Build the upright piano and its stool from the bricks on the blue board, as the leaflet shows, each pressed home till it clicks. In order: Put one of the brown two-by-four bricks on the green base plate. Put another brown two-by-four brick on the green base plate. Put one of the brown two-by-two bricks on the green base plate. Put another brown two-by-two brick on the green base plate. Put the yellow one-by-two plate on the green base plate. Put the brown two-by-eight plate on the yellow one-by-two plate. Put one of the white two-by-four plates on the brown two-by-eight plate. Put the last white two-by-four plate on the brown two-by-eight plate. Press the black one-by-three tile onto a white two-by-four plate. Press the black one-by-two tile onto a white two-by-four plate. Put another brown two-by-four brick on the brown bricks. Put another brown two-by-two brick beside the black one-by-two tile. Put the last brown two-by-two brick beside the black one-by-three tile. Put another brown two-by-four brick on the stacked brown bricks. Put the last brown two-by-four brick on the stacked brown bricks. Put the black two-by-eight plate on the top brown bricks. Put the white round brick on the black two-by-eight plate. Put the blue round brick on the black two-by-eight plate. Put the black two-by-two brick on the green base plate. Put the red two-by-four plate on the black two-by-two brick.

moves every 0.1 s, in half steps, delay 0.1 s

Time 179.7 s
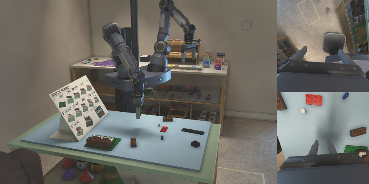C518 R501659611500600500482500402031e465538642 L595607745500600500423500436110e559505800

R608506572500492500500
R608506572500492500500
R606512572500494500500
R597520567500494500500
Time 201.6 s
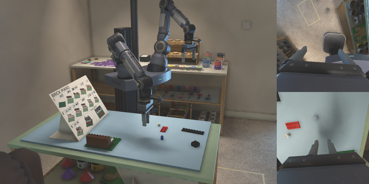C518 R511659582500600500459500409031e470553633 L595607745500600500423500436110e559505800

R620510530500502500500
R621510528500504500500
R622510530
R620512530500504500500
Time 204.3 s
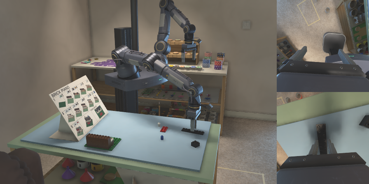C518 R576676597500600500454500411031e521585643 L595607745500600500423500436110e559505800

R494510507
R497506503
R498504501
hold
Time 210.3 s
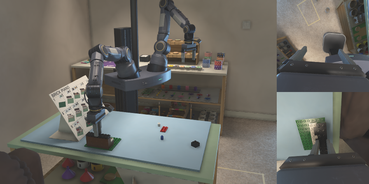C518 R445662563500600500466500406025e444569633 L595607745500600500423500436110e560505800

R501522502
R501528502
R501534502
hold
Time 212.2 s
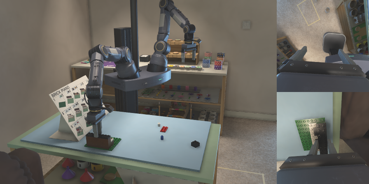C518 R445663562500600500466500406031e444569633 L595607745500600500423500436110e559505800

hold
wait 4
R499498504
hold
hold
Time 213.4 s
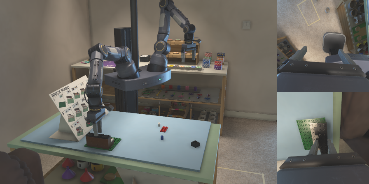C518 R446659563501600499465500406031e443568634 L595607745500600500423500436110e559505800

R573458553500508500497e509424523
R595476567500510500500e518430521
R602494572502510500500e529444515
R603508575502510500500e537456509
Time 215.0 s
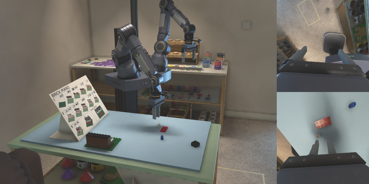C518 R526666619500600500440500420028e485542640 L595607745500600500423500436110e559505800

R512534511
R501520502
hold
hold
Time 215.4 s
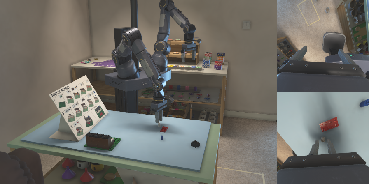C518 R529673621500600500439500421028e492547639 L595607745500600500423500436110e559505800

hold
hold
hold
R498500500
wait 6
R500508502
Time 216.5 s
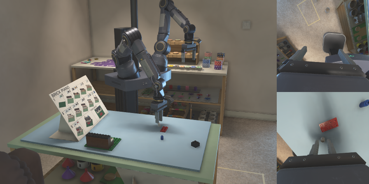C518 R529673621500600500439500421028e492547639 L595607745500600500423500436110e559505800

R500518502
R500524502
R498522501
R498514501
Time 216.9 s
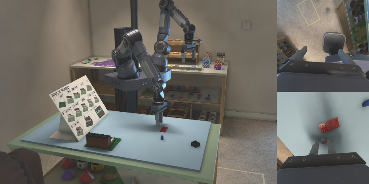C518 R529676621500600500439500421028e494550638 L595607745500600500423500436110e559505800

hold
hold
R500498502500500500479
hold
hold
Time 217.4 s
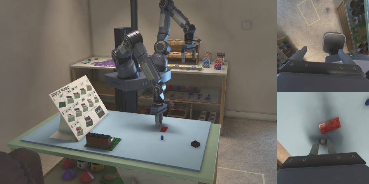C518 R529678621500600500439500421028e494551638 L595607745500600500423500436110e559505800

hold
hold
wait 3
R495476497500506500500
R484452488500512500500
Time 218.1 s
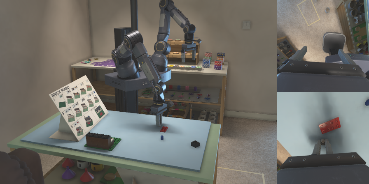C518 R529678621500600500439500421015e494551638 L595607745500600500423500436110e559505800

R461436468500524498500
R436438449500534498500
R418446432500542500500
R411460427500544500500
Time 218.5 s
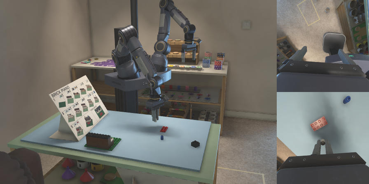C518 R521666614501600500426500432015e484543640 L595607745500600500423500436110e559505800

R407470426500542500500
R406474423500542500500
R406474423500544502500
R408476424500542502500e454514493
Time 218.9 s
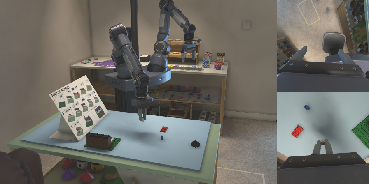C518 R502659598501600500409501459015e472541640 L595607745500600500423500436110e559505800

R410476424500542500500
R408476424500544500500
R408478424500542500500
R407478426498542501500
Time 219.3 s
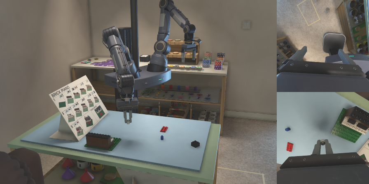C518 R481654581500600500400500491015e463545638 L595607745500600500423500436110e559505800

R407482426498542501500
R414492429500540500500
R425510438500534500500
R444524451498528501500
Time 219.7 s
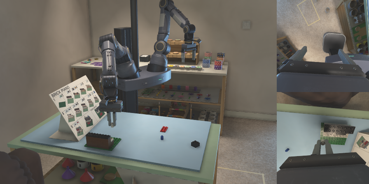C518 R462651564500600501402500522015e458556633 L595607745500600500423500436110e559505800

R467530473498516501500
R488528491
R498516500
hold
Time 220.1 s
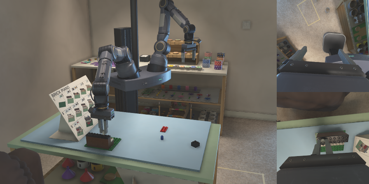C518 R454657557500600500406500535015e457569630 L595607745500600500423500436110e559505800

hold
hold
hold
hold
R501496502
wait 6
R501502502
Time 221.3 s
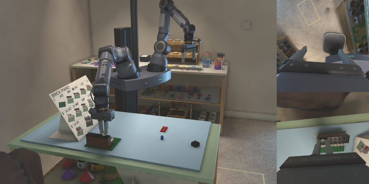C518 R454658557500600500406500535015e457569630 L595607745500600500423500436110e559505800

R501506502
R501508502
hold
R500500502
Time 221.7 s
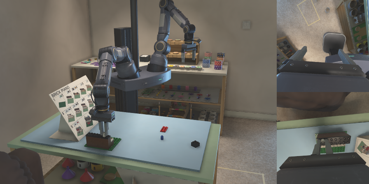C518 R454660557500600500406500535015e457570630 L595607745500600500423500436110e559505800

hold
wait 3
R499500504
hold
hold
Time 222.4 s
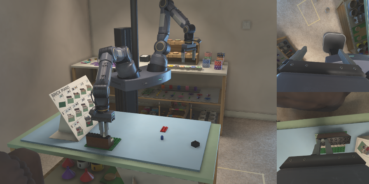C518 R454660557500600500406500535015e457570630 L595607745500600500423500436110e559505800

R499508504
R499512504
R499510504
hold
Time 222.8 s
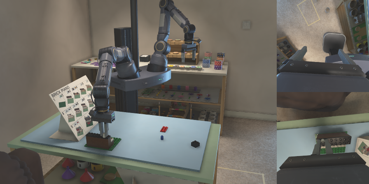C518 R454661557500600500406500535015e457571630 L595607745500600500423500436110e559505800

R499508504
hold
R499508504500500500510
R499502504
R499498504500500500507
hold
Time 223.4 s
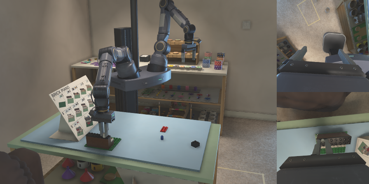C518 R454661557500600500406500535015e457571630 L595607745500600500423500436110e560505800

hold
hold
hold
hold
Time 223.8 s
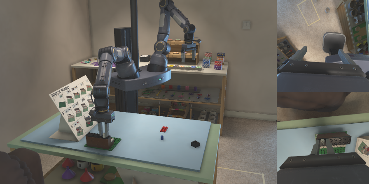C518 R454661557500600500406500535022e457571630 L595607745500600500423500436110e559505800

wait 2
R501474502
R507450504
R533440510
R561450519
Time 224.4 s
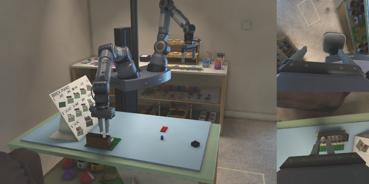C518 R454655558500600500406500535022e457567630 L595607745500600500423500436110e559505800

R590470526
R607494533500500500507
R617512535
R615520535e547490501
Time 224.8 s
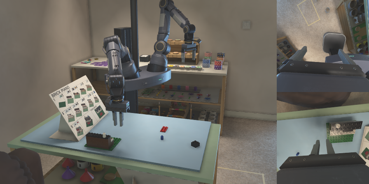C518 R472650562500600499406500534022e464556633 L595607745500600500423500436110e559505800

R615524535
R615524537
R617526537
R615528535
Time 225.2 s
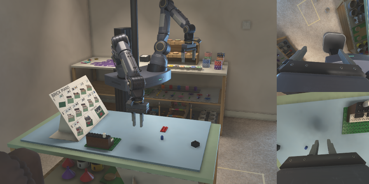C518 R500655571500600499406500535029e476554633 L595607745500600500423500436110e559505800

R609534533
R604540530
R583546525
R557548518
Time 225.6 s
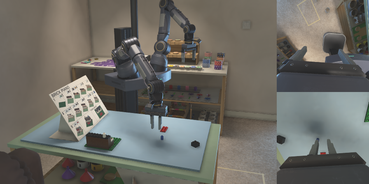C518 R521662577500600500406500534029e490559633 L595607745500600500423500436110e559505800

R532544512500500498500
R511534505
R502518500
hold
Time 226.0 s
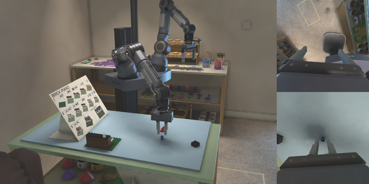C518 R530673579500600500406500535029e496567633 L595607745500600500423500436110e559505800

R498498501
hold
hold
R500498502
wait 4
R500508502
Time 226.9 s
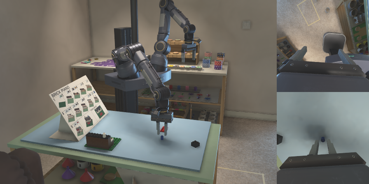C518 R530673579500600500406500535029e496567633 L595607745500600500423500436110e559505800

R500520502
R498524501
R498520500
R498512501
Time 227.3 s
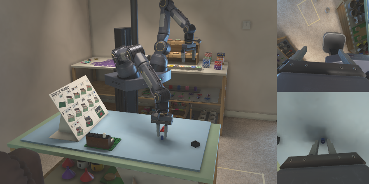C518 R530676579500600500406500534029e497570632 L595607745500600500423500436110e559505800

R500504502
hold
R500498502500500500479
hold
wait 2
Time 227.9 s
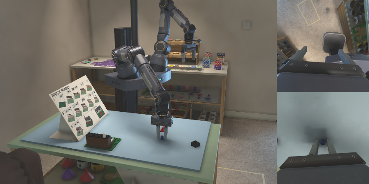C518 R529678579500600500406500535029e497572632 L595607745500600500423500436110e559505800

hold
hold
hold
hold
R494476501
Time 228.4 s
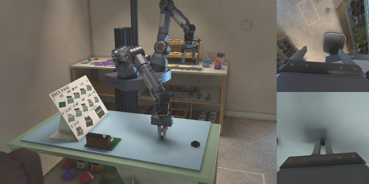C518 R529678579500600500406500535015e497572632 L595607745500600500423500436110e559505800

R482452500
R452438494
R420436489
R401448486
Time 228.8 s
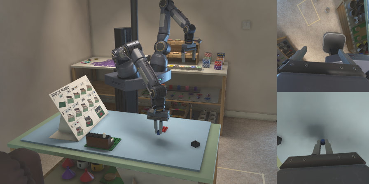C518 R525670578500600500406500535015e493564633 L595607745500600500423500436110e559505800

R390458485
R386468486
R385472484e428482501
R383476483
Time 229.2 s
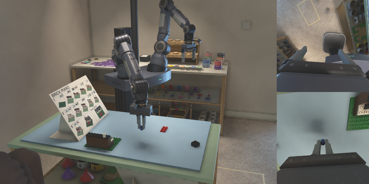C518 R502661575501600500406501535015e479554633 L595607745500600500423500436110e559505800

R385476484
R383476483
R381474483
R382476485
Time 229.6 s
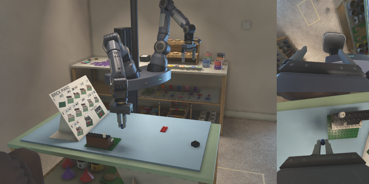C518 R476656571500600500406500535015e464552634 L595607745500600500423500436110e559505800

R386478484
R386484484
R392492486
R408510490
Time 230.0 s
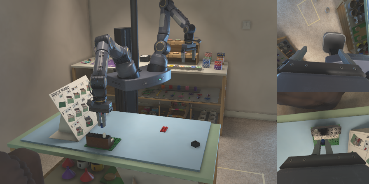C518 R451651567500600500406500534015e452554635 L595607745500600500423500436110e559505800

R430524493
R462530497
R486528499
R498516501
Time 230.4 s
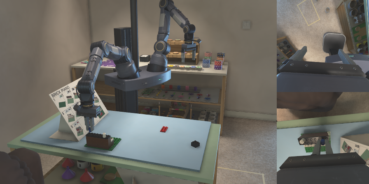C518 R435657564501600500406500535015e446563634 L595607745500600500423500436110e560505800

hold
R500496502
hold
hold
hold
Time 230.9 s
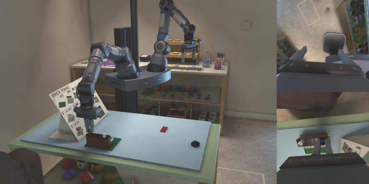C518 R435658564500600500406500535015e446565634 L595607745500600500423500436110e559505800

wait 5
R501502502
R501508502
R501508502
R500504502
